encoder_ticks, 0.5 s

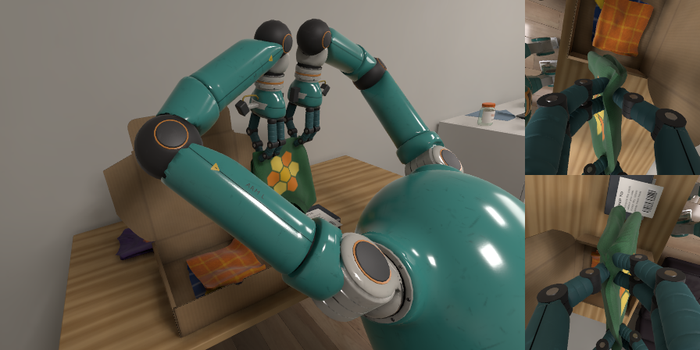R joints 164 54 -72 100 126 -106 -86, 367 -34 1143, 21 1 -98, -97 10 -21, 0, tips 0 -10 145, 12 7 146, -12 7 147. L joints 159 60 -66 102 -56 112 80, 381 86 1143, 21 2 -98, 97 -11 21, 1, tips 0 8 145, 12 -10 147, -12 -11 147. Torso joints 323. Base. Camera -60 564 1362, 63 -67 -39, -75 -65 -9
3916,2665,1234,3181,3485,841,1072,0,0,-10,145,12,7,146,-12,7,147,3857,2733,1291,3209,1413,3324,2953,1,0,8,145,12,-10,147,-12,-11,147,323,0,0,2048

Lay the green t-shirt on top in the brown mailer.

3916,2667,1235,3181,3484,842,1071,0,0,18,128,12,-13,135,-12,-16,134,3857,2732,1291,3209,1412,3325,2954,0,0,-19,128,12,13,135,-12,11,135,323,0,5,2086
